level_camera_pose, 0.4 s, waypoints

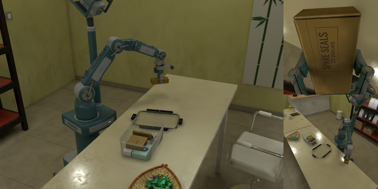R 121 843 2014, 1 100 0, 21 0 -98, 56. Base. Camera 1807, -1 43 90, 100 2 0
R530711753501600500521500402056 B500500500

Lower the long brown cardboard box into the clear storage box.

R523708718500600500511500401046
